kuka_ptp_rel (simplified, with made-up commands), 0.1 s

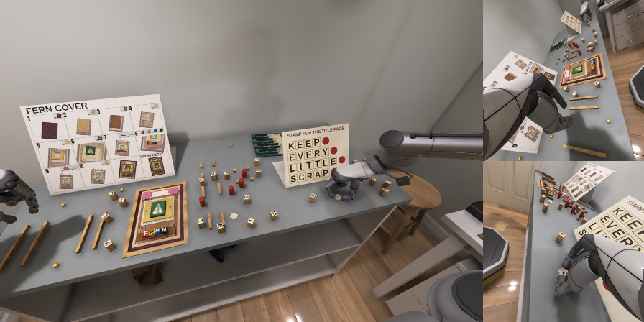R joints 48 98 -71 113 132 -40 -56, 464 -437 4, -11 9 -99, 51 86 2, 7, tips 17 33 122, 19 66 123, 7 47 74, -10 43 66. L joints 91 105 -96 120 127 -47 -43, 500 419 153, 0 0 -100, -50 87 0, 11, tips 15 -31 134, 17 -69 136, 7 -47 80, -11 -44 71. Torso joints 654. Base. Head -13 41. Camera 136 -19 540, 73 -17 -66, -23 -97 0

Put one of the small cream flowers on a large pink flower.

R: PTP_REL {A1 0.20, A2 0.14, A3 0.20, A4 -0.01, A5 0.08, A6 -0.34, A7 0.19}
R: GRIP(0.0)
R: SET_middle({middle_x 0.0, middle_y 0.1, middle_z -1.9})
R: SET_ring({ring_x 0.0, ring_y 1.0, ring_z -1.0})
L: GRIP(10.9)
